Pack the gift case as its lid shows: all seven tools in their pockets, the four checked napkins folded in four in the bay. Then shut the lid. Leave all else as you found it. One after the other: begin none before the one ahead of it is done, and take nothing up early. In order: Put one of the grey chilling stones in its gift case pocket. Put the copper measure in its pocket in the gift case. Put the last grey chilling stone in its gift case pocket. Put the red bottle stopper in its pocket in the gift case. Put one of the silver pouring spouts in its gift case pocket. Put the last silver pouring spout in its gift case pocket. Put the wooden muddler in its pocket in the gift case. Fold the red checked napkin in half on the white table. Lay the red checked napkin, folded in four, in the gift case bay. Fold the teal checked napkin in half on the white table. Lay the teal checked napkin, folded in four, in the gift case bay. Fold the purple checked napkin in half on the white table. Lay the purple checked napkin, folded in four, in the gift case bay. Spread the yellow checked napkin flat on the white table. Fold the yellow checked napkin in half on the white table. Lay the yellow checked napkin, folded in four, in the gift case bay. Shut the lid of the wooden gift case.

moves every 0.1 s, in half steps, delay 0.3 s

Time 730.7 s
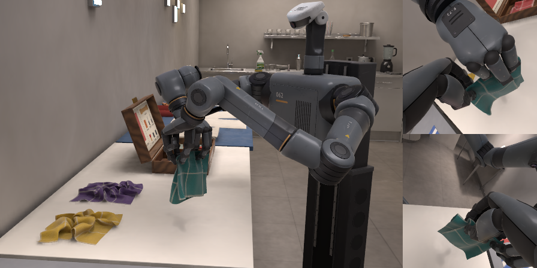C512 R497582579500600500574500433000t516542622i524557624m506556624r486543557e484555677 L486581560500600500574500433000t518459621i524442624m506443624r486457557e581572528

hold
hold
hold
hold
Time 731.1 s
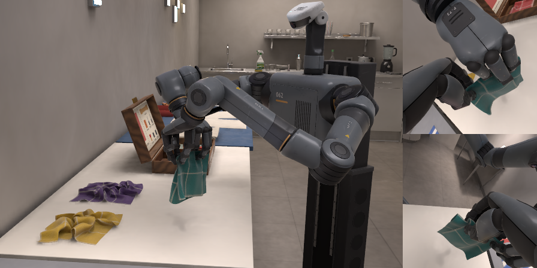C512 R497582579500600500574500433000t516542622i524557624m506556624r486543557e484555677 L486581560500600500574500433000t518459621i524442624m506443624r486457557e581573528

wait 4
B500500496
B500500487
B500500475
L498500504 B500500464
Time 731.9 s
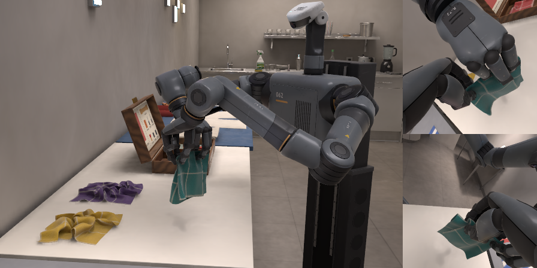C512 R497582579500600500574500433000t516542622i524557624m506556624r486543557e484555677 L486581560500600500574500433000t518459621i524442624m506443624r486457557e581573528

R498500504 B500500455
R498500504 B500500447
B500500440
L500498502 B500500433
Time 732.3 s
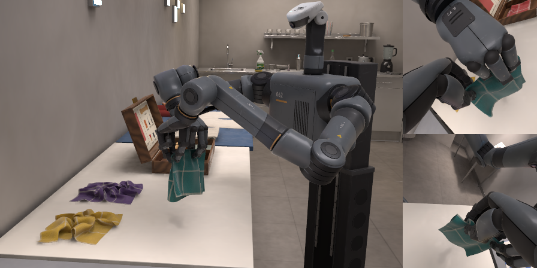C512 R493582585500600501570500429000t516542622i524557624m506556624r486543557e486555684 L481581567500600500570500428000t518459621i524442624m506443624r486457557e573573529

B500500427
B500500423
L500500502 B500500420
R500500502 B500500418
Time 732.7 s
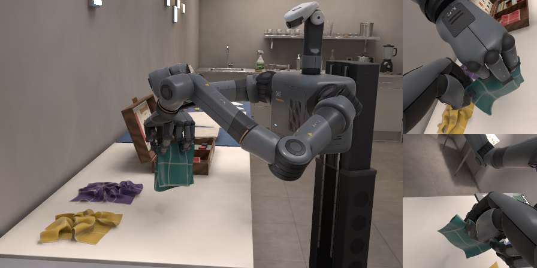C512 R484582609500600500554500416000t516542622i524557624m506556624r486543557e498555710 L467581594500600500554500416000t518459621i524442624m506443624r486457557e547572539

B500500417
B500500419
R502498500 B500500422
B500500426
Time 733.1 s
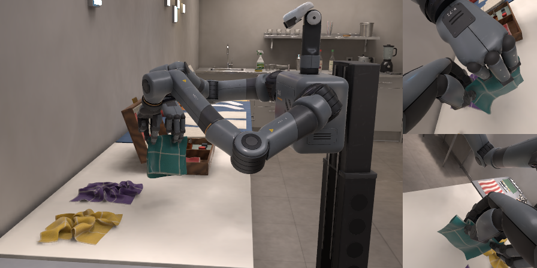C512 R478582638500600500533500406000t516542621i524557624m506556624r486543557e516555734 L459581627500600500532500405000t518459621i524442624m506443624r486457557e524572556

B500500431
B500500437
B500500445
B500500454
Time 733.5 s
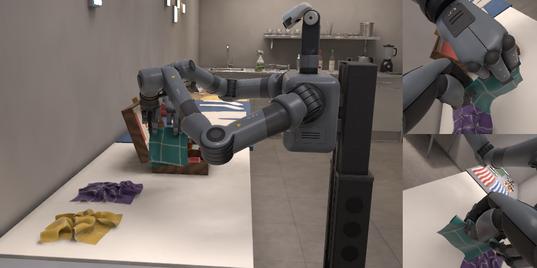C512 R479582664500600500513500401000t516542621i524556624m506556624r486543557e533555747 L458581657500600500513500401000t518459621i524442624m506443623r486457557e510572571

R500500498 B500500464
R500500496 L500500496 B500500473
B500500483
R500500496 L497500494
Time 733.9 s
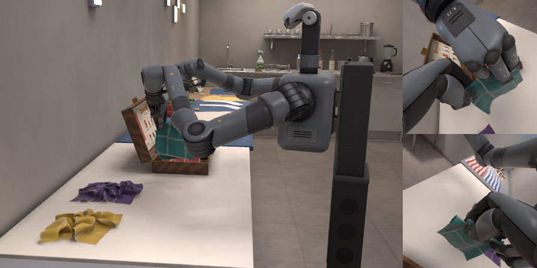C512 R484582684500600500496500400000t516542621i524556624m506556624r486543557e551555758 L462581681500600500496500400000t518459621i524442624m506443623r486457557e498572587

hold
L500500498
hold
hold
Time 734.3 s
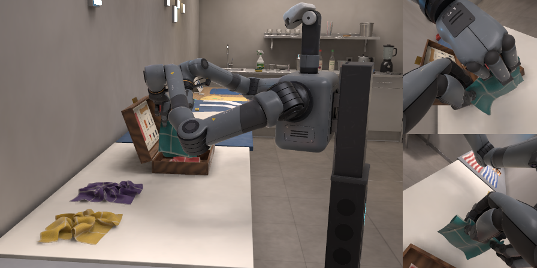C512 R487582691500600500491500400000t516542621i524556624m506556624r486543557e557555760 L464581689500600500490500400000t518459621i524442624m506443623r486457557e495572593

hold
hold
hold
hold
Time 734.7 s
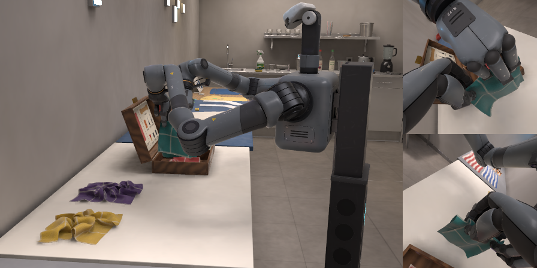C512 R487582690500600500491500400000t516542621i524556624m506556624r486543557e557555760 L464581688500600500490500400000t518459621i524442624m506443623r486457557e495573593

hold
hold
hold
hold
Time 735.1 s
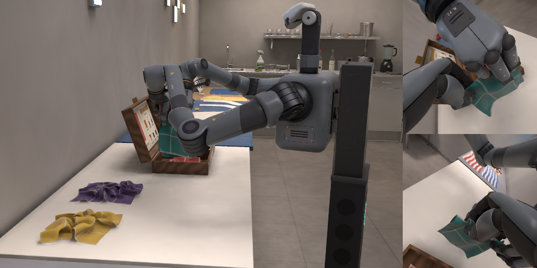C512 R487582690500600500491500400000t516542621i524556624m506556624r486543557e557555760 L464581688500600500490500400000t518459621i524442624m506443623r486457557e495573593

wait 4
R500510500 L500510500
R500522500 L500522502
R502536498 L500536502
R502544500 L500544504
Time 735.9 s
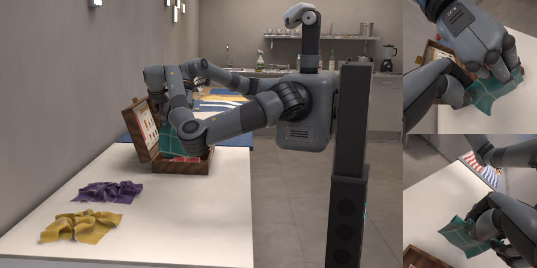C512 R486582690500600500491500400000t516542621i524556624m506556624r486543557e557555760 L464582688500600500490500400000t518459621i524442624m506443623r486457557e496573593

R502548500 L500548504
R500546500 L500548504
R502548500 L502548504
R500546504500500502500 L503546508
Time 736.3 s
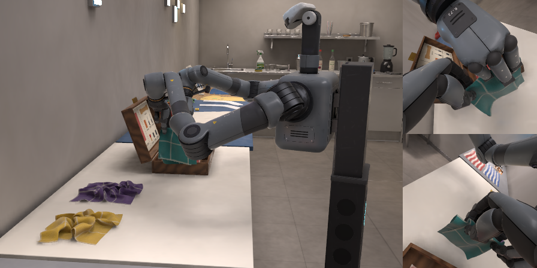C512 R487590690500600500491500400000t516542621i524556624m506556624r486543557e558558760 L464589689500600500490500400000t518459621i524442624m506443623r486457557e497576592

R501542514 L504542518
R503536526 L503534530500498500500
R505528536 L504526538
R504520542 L504520544
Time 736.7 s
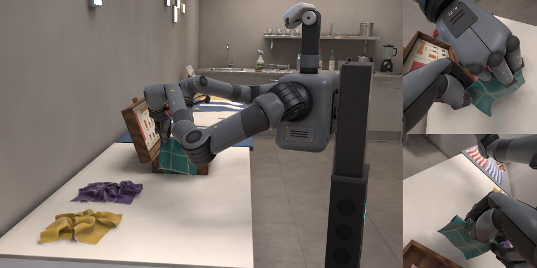C512 R487600691500600500491500400000t516542621i524556624m506556624r486543557e560563760 L465599690500600500490500400000t518459621i524442624m506443623r486457557e499580592

R504518546 L504516544
R504518544 L506516544
R504520544e519498512 L506518544
R504520542e515496511 L504518544502500500500
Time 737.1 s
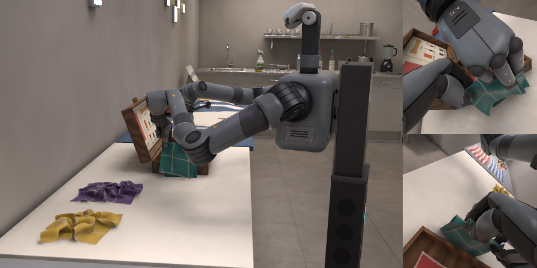C512 R488606699500600500491500400000t516542621i524556624m506556624r486543557e564565762 L465605699500600499491499400000t518459621i524442624m506443623r486457557e499581597

R504522542 L504522542
R504524540 L504524542
R502526542 L504524540
R502526540 L504526540
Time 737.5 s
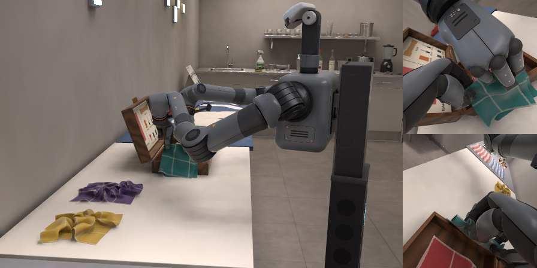C512 R489610708500600500491500400000t516542621i524556624m506556624r486543557e568565765 L466609708500600500491500400000t518459621i524442624m506443623r486457557e499582605

R504526540 L504526540
R504524540 L506524542
R504524542 L506524542
R504524542 L504522542
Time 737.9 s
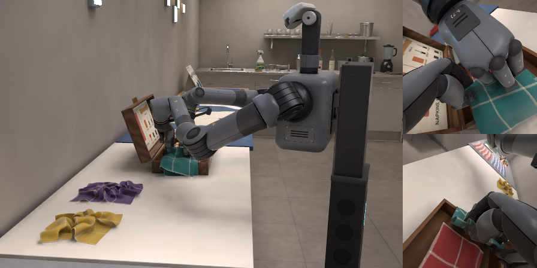C512 R489617718500600500491500400000t516542621i524556624m506556624r486543557e572567766 L467615718500600500491500400000t518459621i524442624m506443623r486457557e500582615

R504522542 L504522542
R504520542 L504520542
R504520542 L504520544
R504520544 L504518544
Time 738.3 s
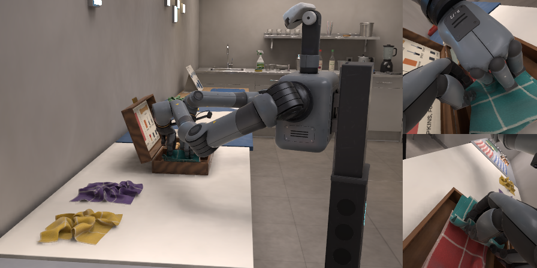C512 R490621726500600500491500400000t516542621i524556624m506556624r486543557e574568767 L468620726500600500491500400000t518459621i524442624m506443623r486457557e502581621

R504516540 L506514542
R503512536 L505512536
R503508528 L503510528
R502506520 L502506520
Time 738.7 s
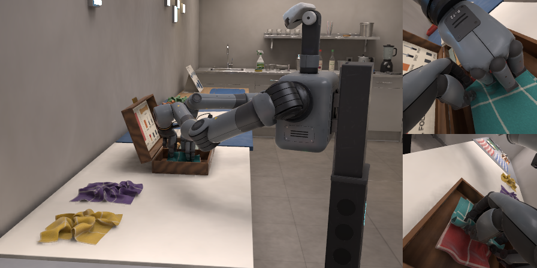C512 R491625735500600500491500400000t516542621i524556624m506556624r486543557e576569768 L469624735500600500491500400000t518459621i524442624m506443623r486457557e504579631

R501504510 L501502510
hold
hold
hold
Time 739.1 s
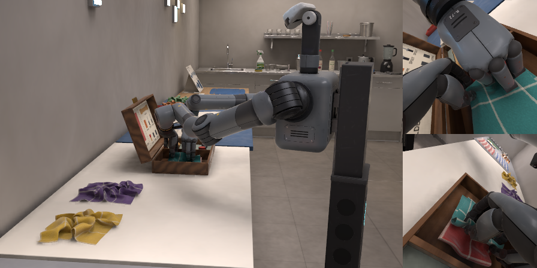C512 R491627741500600500491500400000t516542621i524556624m506556624r486543557e577569768 L469626741500600500491500400000t518459621i524442624m506443624r486457557e507576638

hold
Rt504520492
Rt503512495i500494497m500494496r500499502 Lt501490496i499507497m500505497r500501502
Rt502496500i500504499m500504499r500499505 Lt499504501i500497500m500496500r500502506
Rt501485502i501511501m500511501r500498509 Lt499515502i501490500m500489501r500501507
Rt500483502i501511501m500512501r500498507 L500500500t499517502i501489500m500489501r500500507
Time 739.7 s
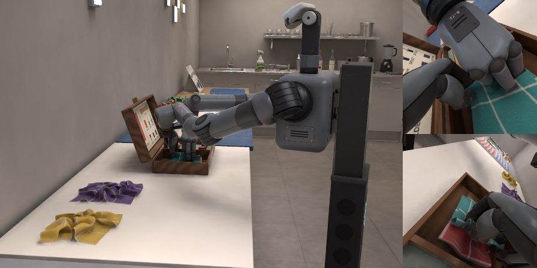C512 R491627741500600500491500400000t516542622i524557624m506556624r486543557e577569768 L469626741500600500491500400000t518459621i524442624m506443624r486457557e507576639

Rr500499505 Lt499513502i501492501r500501505
Rm500503500 Lt500505501r500501503
Rt500499500
Li500501500
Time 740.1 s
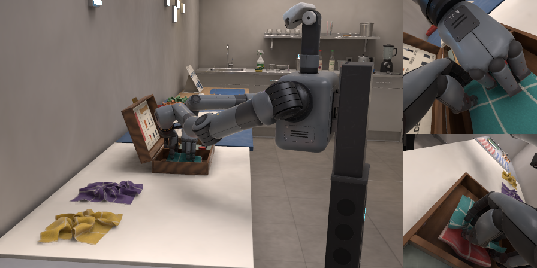C512 R491627741500600500491500400022t517528623i525567625m506567624r487540565e577569768 L469626741500600500491500400022t517472623i525433624m506433624r487459565e507576639

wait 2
R500488504t500499500 L500486502t500501500i500499500
R503474506t500498500i500502500m500502500e501480508 L500472504t500502500i500498500m500498500
R505458506500502500500e503478510 L502456500500498500500
R507452505500504500500t500498500i500502500m500502500e511478511 L503450490500496500500t500502500i500498500m500498500
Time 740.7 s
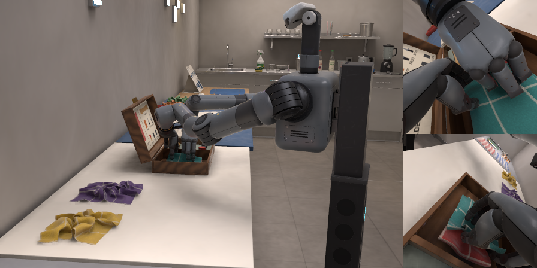C512 R491627741500600500491500400026t517526623i525569625m506569624r487540567e577569768 L469626741500600500491500400026t517475624i525432625m506432624r487460567e507576639

R513454505500510500500 L505454473500492500500
R516460502500516500500t500498500i500501500m500501500 L506464457500490500500t500501500i500498500m500499500
R520466500498520498500 L507468449500488500500i500499500
R520468498498520498500t500498500i500501500m500501500 L507468449500488498500t500501500i500499500m500499500
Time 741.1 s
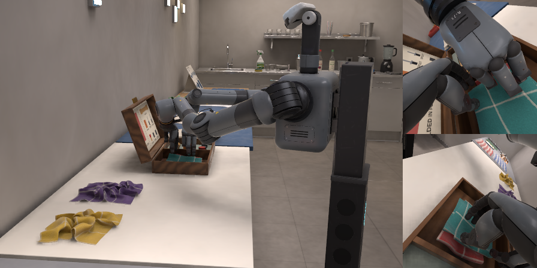C512 R492618742499600500489500401030t516524623i526571625m506571624r487540567e579564771 L470616740500600500493500400031t517477624i526430625m506429624r487460567e504575634

R520468500500518500500i500501500m500501500 L507470451500488498500m500499500
R520468502500518500500i500501500m500501500 L505470451498488500500t500502500i500499500m500499500
R518470500500518500500i500501500m500501500 L506472455498490500500m500499500
R516476500500516500500 L506474461500490498500
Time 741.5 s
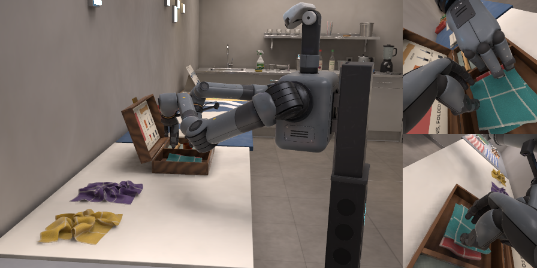C512 R496612742500600500476500403033t516522623i526571625m506571624r487540567e585561773 L471610731500600500501500400032t517478624i526428625m506429624r487460567e502579625

R514482501500512500500 L505480469500492498500
R510486499498508500500 L502486478e494496478
R504492500 L501494488498498500500
hold
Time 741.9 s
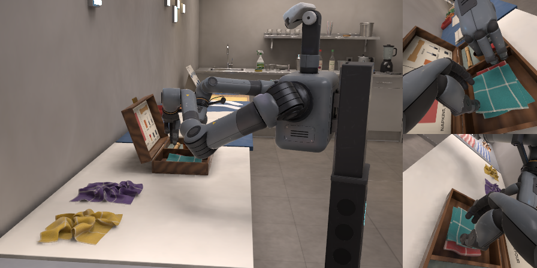C512 R500605742500600500464500407034t516521623i526573625m506572624r487540567e592557775 L472604721500600500510500400035t517479624i526427625m506428625r487460567e501582615

hold
hold
R497500494500508500500 L499500488500496500500
R493500487500518500500 L495500472500490500500
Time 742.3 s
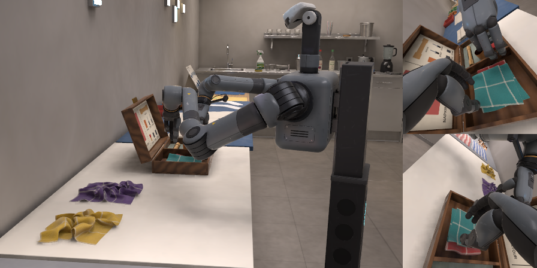C512 R501603742500600500461500408035t516521623i526573625m506573624r487540567e594556776 L472602718500600500512500401035t517479624i526427625m506427625r487460567e500581612

R490500479500526500500 L492500459500484500500
R485500473500532500500 L489500449500480500500
R483500473500534500500 L489502445500478498500
R483500473500534500500 L489502447500478498500
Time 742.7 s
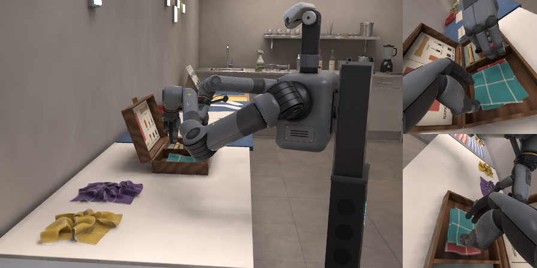C512 R500604741500600500453500412035t516521623i526573625m506573624r487540567e595555776 L472602715500600500517500401035t517479624i526427625m506427625r487460567e500583608

R485500473500536502500e504490502 L489502447500478500500
R485500473500536502500e504494502 L489502447498478500500
R485500473500534500500e498500500 L489500447498478500500
R483502471498534500500e492504499 L489500447500478500500
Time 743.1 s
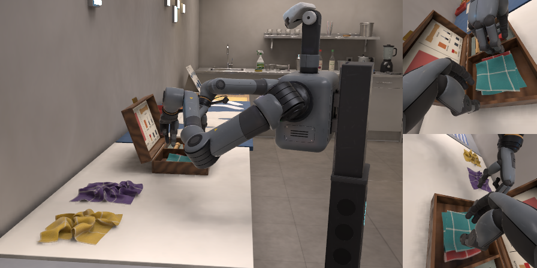C512 R496604735501600500432501427035t516521623i526573625m506573624r487540567e596554776 L469602703500600500533500405035t517479624i526427625m506427625r487460567e502586598

R483502471498536500500 L489502445500478500500
R485500471500536500500 L489502445498480500500
R485500471500534502500 L489502447498480500500
R483500473500534502500 L489502449500478500500
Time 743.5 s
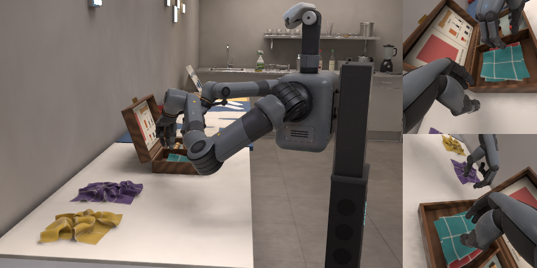C512 R493604730501600500417500444035t516521623i526573625m506573624r487540567e595555776 L467603693500600500546500411035t517479624i526427625m506427625r487460567e504588591

R486500475500532500500 L489502453500480500500
R486498477500530500500 L490502457500482498500
R490502483500524500500 L493500465498486498500
R493502489500516500500 L496500476498490500500
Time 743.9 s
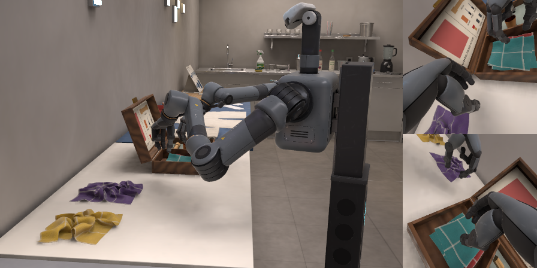C512 R489605724500600500404500470035t516521623i526573625m506573624r487540567e590560775 L465603680500600500561501421035t517479624i526427625m506427625r487460567e509590581

R497500494 L499500488
hold
R500500500500500502500
hold
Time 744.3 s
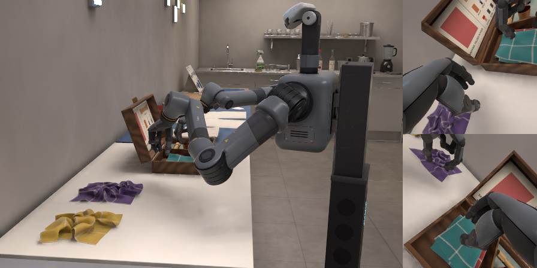C512 R487605720500600500401500485035t516521623i526573625m506573624r487540567e587563773 L463603673500600500568500427035t517479624i526427625m506427625r487460567e510590577

hold
B500500501
B500500509
B500500525
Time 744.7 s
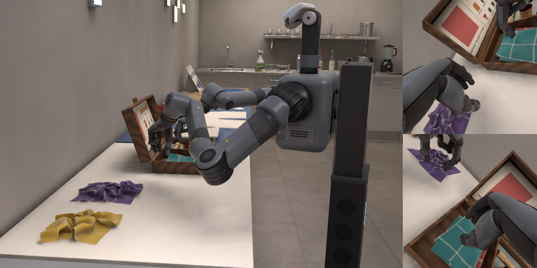C512 R487605720499600500401499486035t516521623i526573625m506573624r487540567e587563773 L463603673500600500568500427035t517479624i526427625m506427625r487460567e510590577

L500500498 B500500544
R497500494 L497500494 B500500558
B500500566
L500500496 B500500569
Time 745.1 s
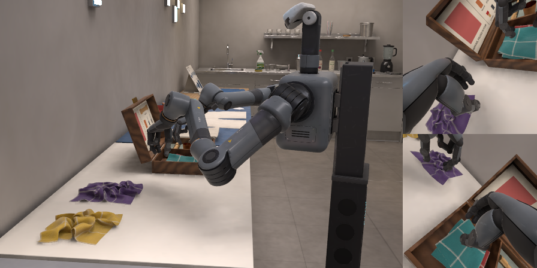C512 R484605716499600500402499481035t516521623i526573625m506573624r487540567e584563773 L462603668500600499571500430035t517479624i526427625m506427625r487460567e512590575

B500500566
B500500558
B500500546
B500500530
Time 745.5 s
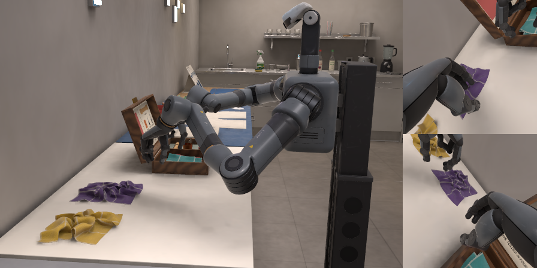C512 R472605687499600500408500460035t516521623i526573625m506573624r487540567e554563765 L461603635500600500585500447035t517479624i526427625m506427625r487460567e531590555

L500500504 B500500512
R501498506
hold
hold
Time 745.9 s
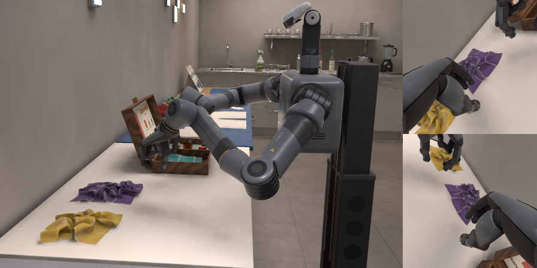C512 R468605674499600500413500451035t516521623i526573625m506573624r487540567e542563759 L462603621500600500590500456035t517479624i526427625m506427625r487460567e541590549

L500500500
hold
hold
hold
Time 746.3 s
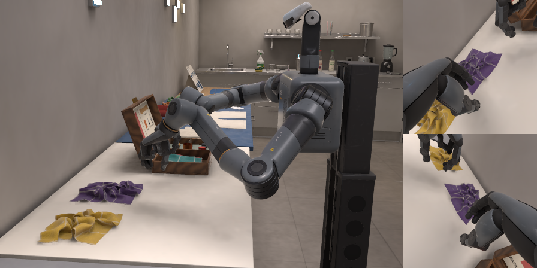C512 R468605675499600500412499452035t516521623i526573625m506573624r487540567e543563760 L462603623500600500590500456035t517479624i526427625m506427625r487460567e540590549

hold
hold
hold
hold
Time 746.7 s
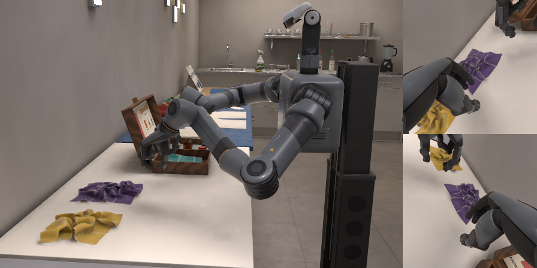C512 R468605675499600500412499452035t516521623i526573625m506573624r487540567e543563760 L462603623500600500590500456035t517479624i526427625m506427625r487460567e540590549

hold
R486508497500504500500 L486508501500496500500
R469516491500510500500 L470516501500494500500
R450526487500516500500 L454526500500490500500
R440532484500522500500 L442532500500488500500
R436534482500522500500 L438536500500486500500
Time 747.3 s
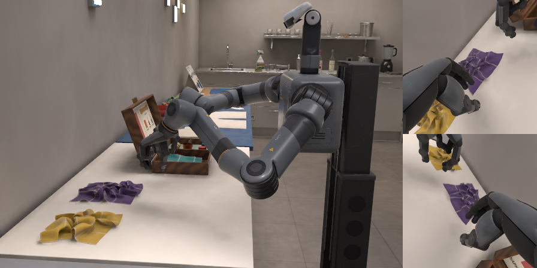C512 R466606675499600500411499454035t516521623i526573625m506573624r487540567e542563759 L461604623500600500590500457035t517479624i526427625m506427625r487460567e540590550

R438534484500522500500 L440534502502486502500
R442530486500520500500 L446530501500486502500
R448528487500518502500 L452526503500488502500
R459522488500514502500 L460520502500490502500
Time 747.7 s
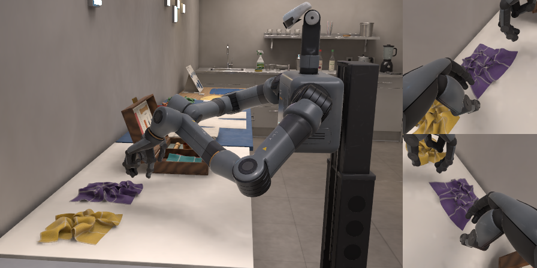C512 R452613671500600500405500470035t516521623i526573625m506573624r487540567e533571748 L447612623501600500594499467035t517479624i526427625m506427625r487460567e534591556

R471514491500510502500 L472516501
R485508495500506502500 L486508499
L498502500500498502500
hold
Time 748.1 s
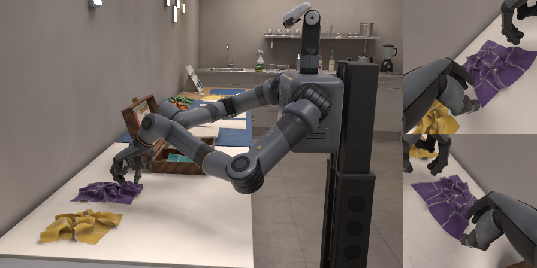C512 R443618669500600500402500480035t516521623i526573625m506573624r487540567e528574740 L438617623501600500596499473035t517479624i526427625m506427625r487460567e531591561

R500498502
hold
hold
hold
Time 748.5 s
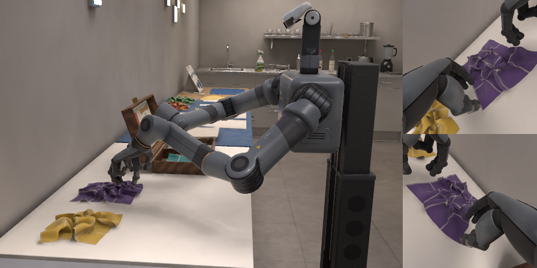C512 R443619668500600500402500481035t516521623i526573625m506573624r487540567e528574740 L438617623500600500597500474035t517479624i526427625m506427625r487460567e531591561

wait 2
R496508502 L496508500
R492518503 L494518501
R488528501 L492528503
R486534499e495504490 L490534503
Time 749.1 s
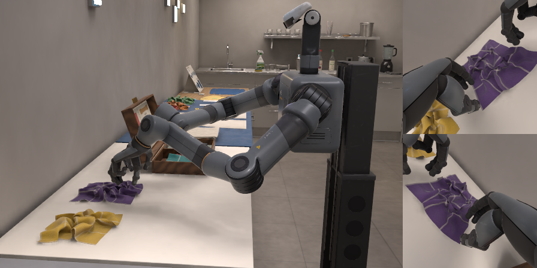C512 R442619669500600500402500481035t516521623i526573625m506573624r487540567e528574740 L438617623500600500597500474035t517479624i526427625m506427625r487460567e531591561

R486536501 L490538503
R486536501 L492538503
R492536501 L496536500
R498532500 L500532500
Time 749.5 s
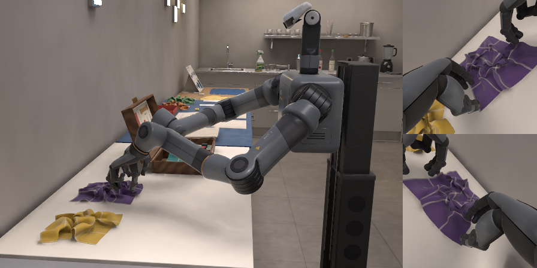C512 R439626669500600500402500481035t516521623i526573625m506573624r487540567e527575738 L435625623500600500597500474035t517479624i526427625m506427625r487460567e531592563

R500524500 L502526500
R500516500 L500518500
R500510500 L500508500
hold
